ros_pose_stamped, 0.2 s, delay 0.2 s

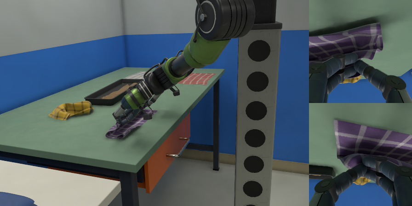R 312 -99 856, 69 8 -72, -22 97 -10, 0, tips 0 1 143, 12 12 145, -12 12 145. L 336 141 856, 65 -23 -73, 43 90 11, 0, tips 0 -1 143, 12 -13 146, -12 -13 145. Base. Camera -69 1060 1204, 27 -92 -28, -96 -27 -5
right_pose: {position: {x: 0.3115, y: -0.0992, z: 0.8557}, orientation: {x: -0.119, y: 0.920, z: -0.006, w: 0.372}}
right_gripper: {position: 0.0000}
right_thumb: {thumb_x: 0.0000, thumb_y: 0.0012, thumb_z: 0.1427}
right_index: {index_x: 0.0115, index_y: 0.0120, index_z: 0.1450}
right_middle: {middle_x: -0.0115, middle_y: 0.0120, middle_z: 0.1455}
left_pose: {position: {x: 0.3364, y: 0.1407, z: 0.8562}, orientation: {x: 0.226, y: 0.901, z: -0.034, w: 0.368}}
left_gripper: {position: 0.0000}
left_thumb: {thumb_x: 0.0000, thumb_y: -0.0015, thumb_z: 0.1427}
left_index: {index_x: 0.0115, index_y: -0.0129, index_z: 0.1458}
left_middle: {middle_x: -0.0115, middle_y: -0.0133, middle_z: 0.1451}
base: {forward: 0.0000, left: 0.0000, turn_left: 0.000}

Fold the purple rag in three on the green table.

right_pose: {position: {x: 0.2965, y: -0.0976, z: 0.8427}, orientation: {x: -0.115, y: 0.904, z: -0.015, w: 0.411}}
right_thumb: {thumb_x: 0.0000, thumb_y: 0.0094, thumb_z: 0.1380}
right_index: {index_x: 0.0115, index_y: 0.0056, index_z: 0.1426}
right_middle: {middle_x: -0.0115, middle_y: 0.0032, middle_z: 0.1426}
left_pose: {position: {x: 0.3218, y: 0.1429, z: 0.8433}, orientation: {x: 0.223, y: 0.885, z: -0.028, w: 0.408}}
left_thumb: {thumb_x: 0.0000, thumb_y: -0.0099, thumb_z: 0.1373}
left_index: {index_x: 0.0115, index_y: -0.0030, index_z: 0.1418}
left_middle: {middle_x: -0.0115, middle_y: -0.0064, middle_z: 0.1430}
base: {forward: 0.0000, left: 0.0001, turn_left: 0.000}
